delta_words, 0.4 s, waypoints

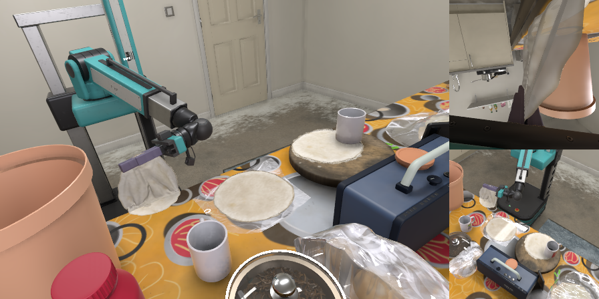R -324 369 609, -76 2 -65, 63 -27 -73, 2. Camera 1246, -6 50 87, 99 12 0

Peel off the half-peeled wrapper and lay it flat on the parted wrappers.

R right 13 up 9 near 22 tipaway 6 cw 1 tipleft 5 close 2
